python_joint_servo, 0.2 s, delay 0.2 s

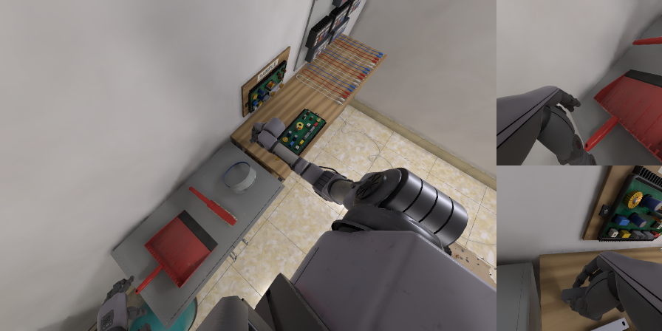R joints 1 21 88 12 -58 47, 486 -421 861, 7 29 -95, 77 -62 -13, 4, tips 14 34 124, 22 61 125, 5 45 63, -12 42 56, -28 39 52. L joints -36 46 131 16 -51 25, 345 372 974, 6 7 -100, -98 17 -4, 96, tips 15 12 123, 26 -105 124, 5 -106 125, -16 -106 122, -40 -102 103. Torso joints 578. Base. Camera 197 -42 1665, 24 -27 -93, -75 -66 0
right.servo_j([0.017, 0.367, 1.537, 0.203, -1.011, 0.826])
right.gripper.move(0.004)
right.move_thumb(0.014, 0.034, 0.124)
right.move_index(0.022, 0.061, 0.125)
right.move_middle(0.005, 0.045, 0.063)
right.move_ring(-0.012, 0.042, 0.056)
right.move_little(-0.028, 0.039, 0.052)
left.servo_j([-0.620, 0.805, 2.289, 0.284, -0.885, 0.437])
left.gripper.move(0.096)
left.move_thumb(0.015, 0.012, 0.123)
left.move_index(0.026, -0.105, 0.124)
left.move_middle(0.005, -0.106, 0.125)
left.move_ring(-0.016, -0.106, 0.122)
left.move_little(-0.040, -0.102, 0.103)
torso.move(0.578)
base.move(0.000, 0.000, 0.000)

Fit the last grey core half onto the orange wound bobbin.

right.servo_j([-0.030, 0.571, 1.423, 1.024, -0.747, 0.564])
right.gripper.move(0.000)
right.move_thumb(0.018, 0.047, 0.120)
right.move_index(0.021, 0.048, 0.120)
right.move_little(-0.028, 0.040, 0.051)
left.servo_j([-0.622, 0.808, 2.289, 0.281, -0.883, 0.441])
